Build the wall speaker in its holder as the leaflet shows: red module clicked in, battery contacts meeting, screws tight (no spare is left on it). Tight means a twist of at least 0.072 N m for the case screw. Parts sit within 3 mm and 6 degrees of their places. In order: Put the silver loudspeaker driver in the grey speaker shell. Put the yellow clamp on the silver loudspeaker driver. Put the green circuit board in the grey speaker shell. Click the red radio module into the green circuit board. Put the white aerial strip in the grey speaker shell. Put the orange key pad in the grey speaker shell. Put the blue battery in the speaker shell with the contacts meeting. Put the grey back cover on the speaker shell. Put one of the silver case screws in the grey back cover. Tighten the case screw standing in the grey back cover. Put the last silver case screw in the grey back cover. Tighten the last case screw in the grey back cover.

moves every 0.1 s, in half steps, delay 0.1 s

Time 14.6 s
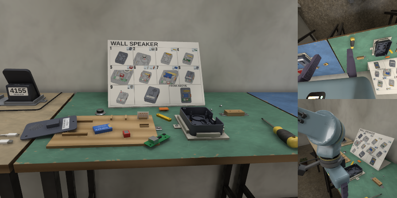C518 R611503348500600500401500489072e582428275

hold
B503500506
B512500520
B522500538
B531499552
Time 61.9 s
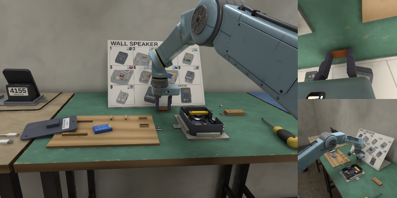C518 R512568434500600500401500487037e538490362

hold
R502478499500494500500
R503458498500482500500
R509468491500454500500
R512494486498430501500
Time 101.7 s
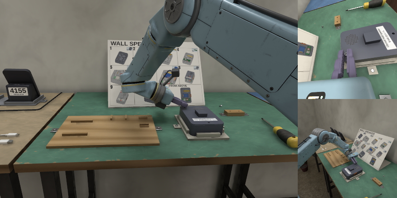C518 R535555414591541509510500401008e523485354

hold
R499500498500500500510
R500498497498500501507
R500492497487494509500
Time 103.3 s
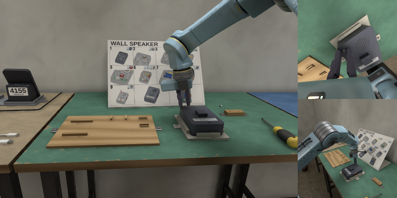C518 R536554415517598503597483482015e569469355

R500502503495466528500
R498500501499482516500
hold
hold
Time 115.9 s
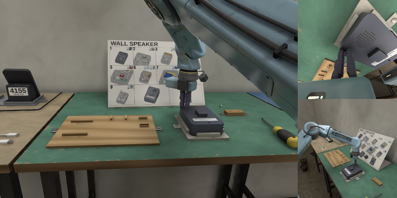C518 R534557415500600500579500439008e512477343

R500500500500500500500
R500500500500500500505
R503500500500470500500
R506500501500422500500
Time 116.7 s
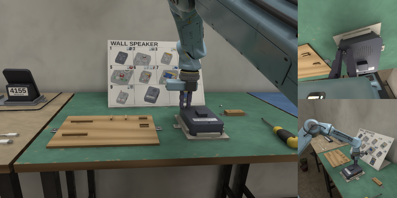C518 R535557416500600500599500516013e519471344

R497500507500386500500
R495500506500386500500
R493500505498386501500
R495500503497386500500
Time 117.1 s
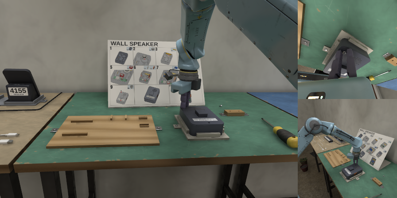C518 R534557417500600500551500586013e528467345

R493500500499386498500
R493500500500386500500
R493500497498386501500
R495500496498384501500
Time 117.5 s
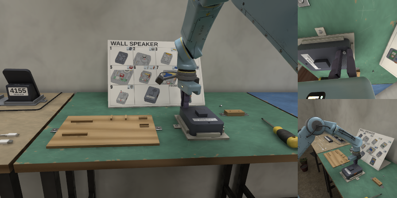C518 R533557417500600500468500595013e537464347

R495500496500384500500
R497500495500386500500
R495502493499388498500
R497500492497384500500
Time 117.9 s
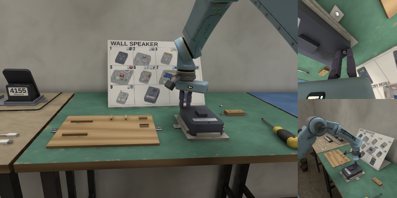C518 R532557416500600500407500536013e545463348

R500500493498386501500
R503500493500386500500
R503500493500386500500
R504500495498386501500
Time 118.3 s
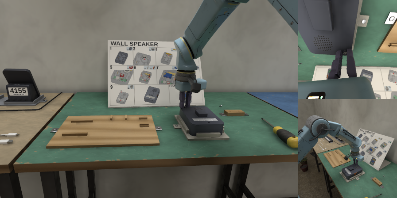C518 R532557415500600500412500452013e553462349

R505500497498386501500
R505500497500388500500
R506500498500392500500
R507502500500392500500
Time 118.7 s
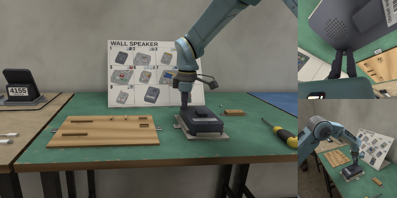C518 R533557414500600500479500402013e561462350

R506502501498392501500
R506500501498392501500
R505500504500396500500
R505500504500396500500
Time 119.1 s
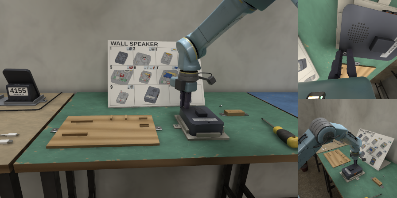C518 R535557414500600500557500418013e568464352

R503500505498394501500
R502500506498396501500e531520510
R496500505500400500500e539526514
R498502504500430500500
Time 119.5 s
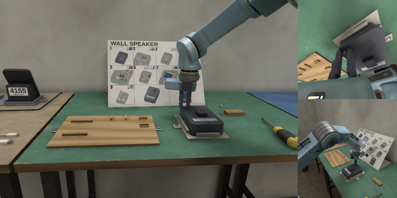C518 R535557415500600500598500482013e574468354

hold
R498500501500496500500
hold
R500500500500504500495
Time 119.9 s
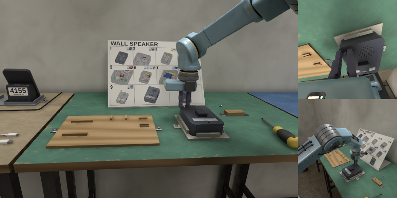C518 R535557416500600500600500504013e578470356

R499500498500536500500
R498498497500576500500e491492494
R498498497500600500497
R498498497500604500500
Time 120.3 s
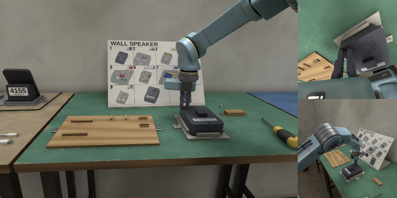C518 R535557415500600500594500466008e576469355

R498498497500604500500
R498498497500604500500
R496498498502606499500
R494500499502608499500
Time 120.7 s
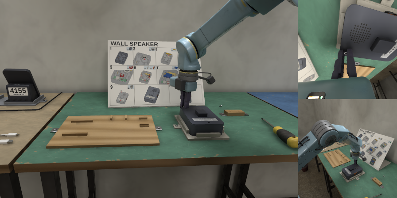C518 R534557415500600499541500409008e571467353

R496498501500608500500
R496498501500610500500
R496500501502610499500
R497500502502610499500
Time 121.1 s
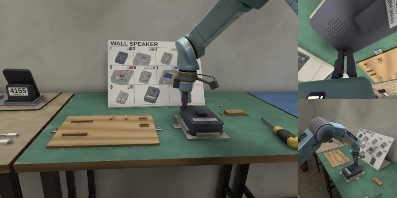C518 R533557415499600500461500408008e565464352

R497498502500612500500e472496495
R498498504500614500500
R498498504499614498500
R501500504499616498500
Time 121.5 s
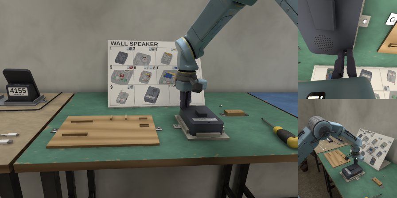C518 R533557415499600500405499469008e558463350

R501500504502614499500
R502498503502614499500
R502498503500616500500
R502500503500614500500
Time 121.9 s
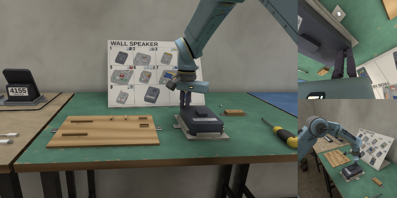C518 R533557416500600500416500554008e549462349

R504500502500614500500
R504500502500612500500
R506500501499614498500
R504500499499616498500e467506494
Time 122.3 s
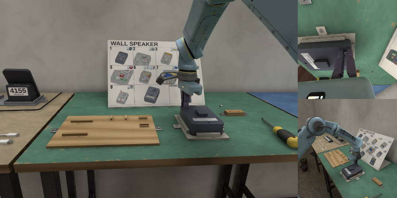C518 R534557417499600500486500599008e541463347

R503498498502616499500
R505498497502614499500
R503500498500614500500
R503500498500614500500
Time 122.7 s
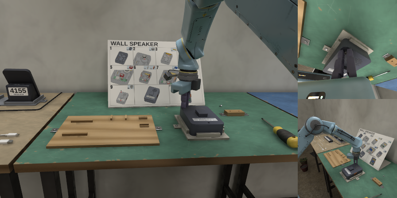C518 R534557416500600500567500574008e533465346

R502498496502614499500
R501498494502614499500
R499500496502610499500
R500500497500588500500
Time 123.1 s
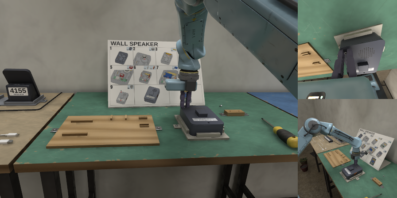C518 R535557416500600500600500496008e523469344

R499498498500562500500
R500498497500552500500
R499500496499550498500e465526495
R499500498499538498500e458536495
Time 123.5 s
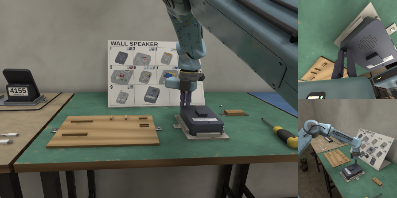C518 R535557415499600500586501449008e517473343

R497500500502518499500
hold
R502498499500500500500
hold
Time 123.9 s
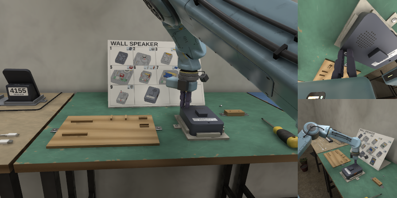C518 R534557415500600500579500439008e511477342

hold
R504498502500452500505
R507500503500402500500
R505498504498384501500
R501500504497386500500
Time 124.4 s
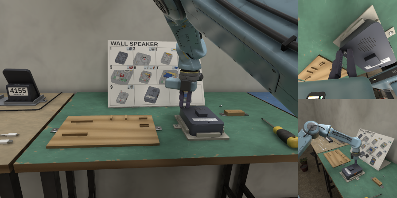C518 R535557415500600500595500470013e516474343

R500500507500386500500
R497500507500384500500
R496500505498384501500
R495502506498384501500
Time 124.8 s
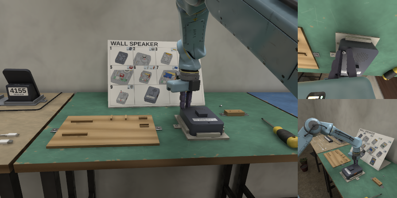C518 R535557416500600500584500554013e525469345

R495500503500386500500
R494500502500388500500
R493500500497386500500
R494500499497384500500
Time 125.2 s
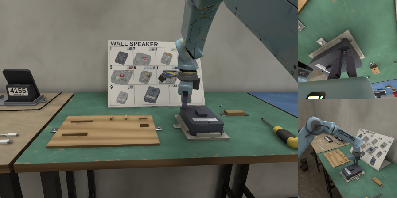C518 R534557417500600500513500599013e534465346

R493500497498384501500
R495500496500386500500
R495500496500386500500
R494500495498386501500
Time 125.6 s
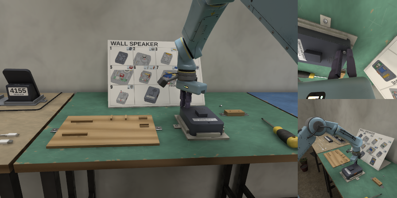C518 R533557417500600500432500573013e542463348

R498502494498386501500
R500502493500384500500
R500500493500384500500
R501498494500386500500
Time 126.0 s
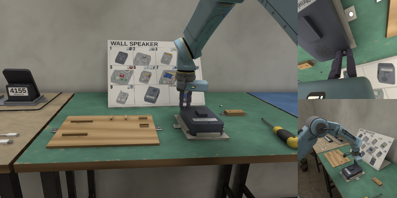C518 R532557415500600500400500495013e550462349

R504500495500386500500
R505500494498386501500
R505500494498388501500
R505500497500392500500
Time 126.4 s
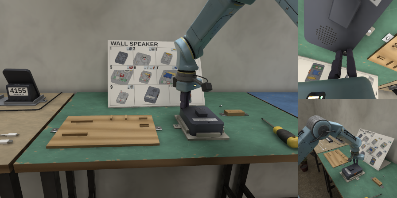C518 R533557414500600500440500420013e558462350

R504502499500390500500
R506502501500390500500
R508500501498394501500
R507498503498394501500
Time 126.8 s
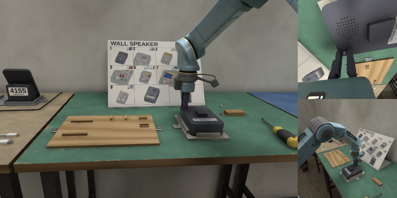C518 R534557414500600500518500402013e565464351

R505500504501396502500
R503502505500398500500
R502500506500398500500
R499500506498396501500e532522511
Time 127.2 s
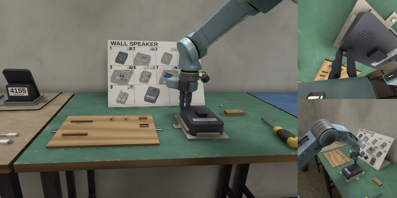C518 R535557415500600500583500445013e572466353

R498500504498408501500e540530516
R500502503500448500500
R500500500500484500500
hold
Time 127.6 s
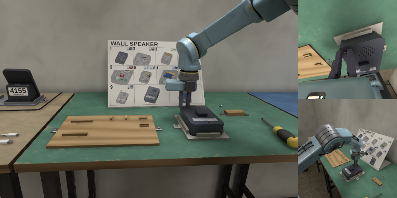C518 R535557416500600500600500503013e578471356

hold
hold
R500500500500544500495
R499500498500588500500
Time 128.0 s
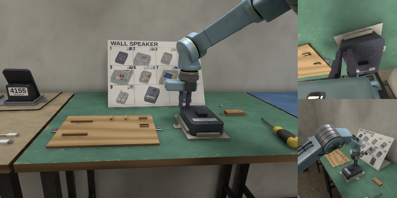C518 R535557415500600500600500500013e578471356

R498500497500604500500
R498500497500604500500e481486494
R498500497502604499500
R498500497502604499497
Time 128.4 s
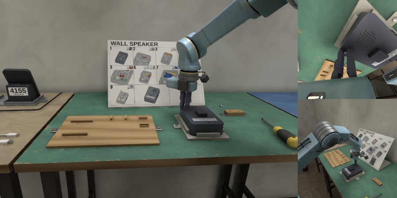C518 R535557415499600500571500430008e574468354

R496500498500606500506
R497500500500608500500
R496500501499610498500
R496500501499608498500
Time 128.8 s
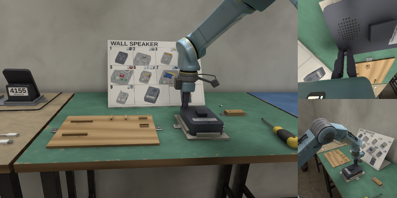C518 R534557415500600500498500400008e568465352

R497500502502610499500e471494493
R497500502502612499500
R498500504502614499500
R498500504500614500500
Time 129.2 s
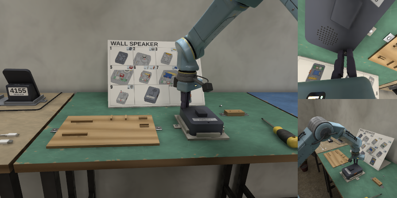C518 R533557415500600500424500435008e561463351

R499498506500614500500
R501498504500614500500
R501500504502614499500
R503500505500616497500
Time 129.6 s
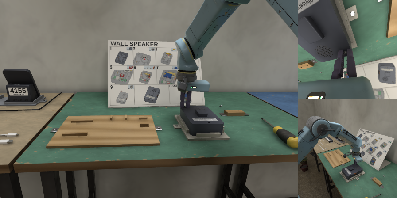C518 R533557416499600500401499517008e553463350

R503498505499614498500
R505498504500614500500
R504500502502616499500e472502495
R506500501502614499500
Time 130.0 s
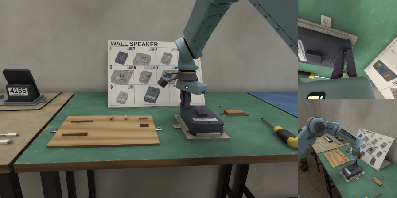C518 R533557417500600500450500587008e544463348

R506500501500614500500
R506500498500614500500
R506500498500614500500
R505500497502616499500
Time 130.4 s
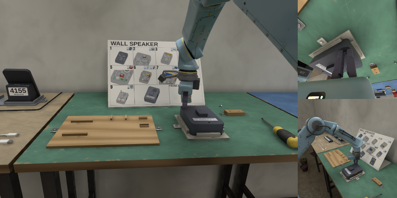C518 R534557417500600500534500594008e537464347

R505500497502614499500
R504500495502616499500
R502500496502614499500
R502500496502614499500
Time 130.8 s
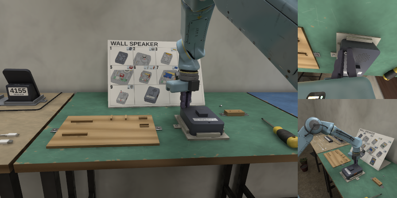C518 R535557416500600500594500534008e528467345

R500500497500606500500
R500500497500582500500
R499500498502560499500
R500500497502552499500
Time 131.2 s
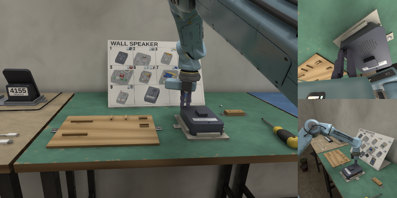C518 R535557415500600500594500465008e519472344

R500500497500548500500e461532496
R500498497500534500500e458536495
R500500500500514497500
hold
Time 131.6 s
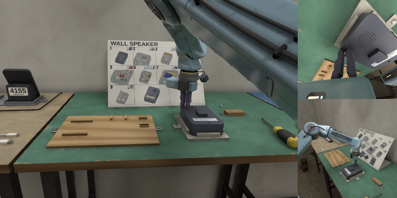C518 R535557415500600500579500439008e512477343

hold
R503500500498450501510
R506500501498402501505
R505498504500388500500
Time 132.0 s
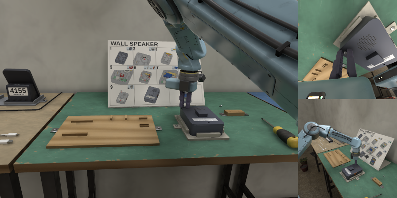C518 R535557415500600500592500460015e513477343

R502500506500386500500
R500500507498386501500
R497500507498386501500
R495500506500386500500
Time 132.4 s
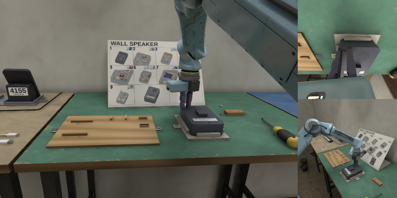C518 R536557416500600500590500544013e523470345

R496500505500386500500
R495498503497386500500
R494500502497384500500
R493500500498386501500
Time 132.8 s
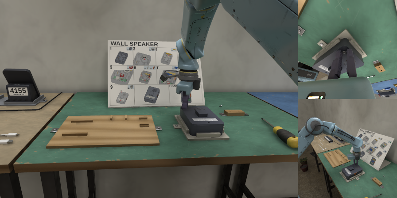C518 R534557417500600500524500597013e531466346

R493500500498386501500
R494500499500386500500
R495500496500388500500
R497500495500386500500
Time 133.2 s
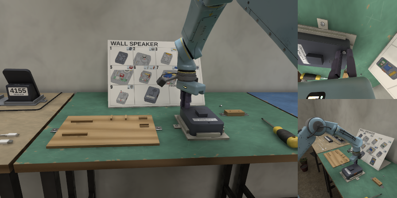C518 R533557417500600500441500581013e540464348

R497500495498388501500
R495500493498386501500
R498500494500384500500
R500502493500386500500
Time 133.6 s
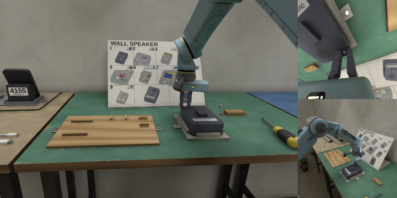C518 R532557416500600500400500508013e548463349

R503500493500386500500
R503500493500386500500
R504500495500386500500
R505500497500386500500
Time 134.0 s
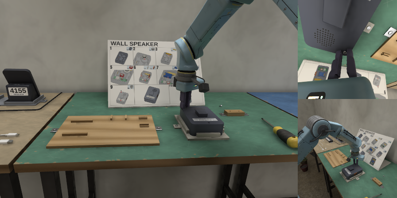C518 R533557414500600500430500429013e556462350

R508500497498388501500
R506500498498390501500
R507500500500390500500
R506500501500390500500
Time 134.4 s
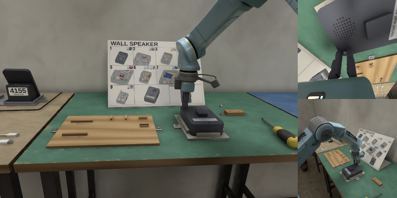C518 R534557414500600500507500400013e564463351

R507500503500390500500
R505500504500392500500e537516511
R503500505498396501500
R502500506498396501500
